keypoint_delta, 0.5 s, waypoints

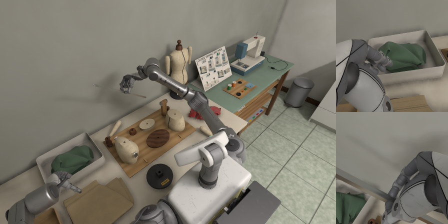R -280 674 893, -43 72 -55, -76 4 65, 0, tips 18 41 122, 20 62 123, 7 49 68, -11 47 60. L -465 812 411, 25 91 34, 81 0 -59, 104, tips 9 10 133, 25 -112 135, 6 -113 135, -11 -113 131. Base. Camera 1063, -2 69 73, 100 3 0

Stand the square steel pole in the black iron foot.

R504496498500500500500500500t500508497i501492496m500500501r500500500 L505498498498500500498500500 B410518363
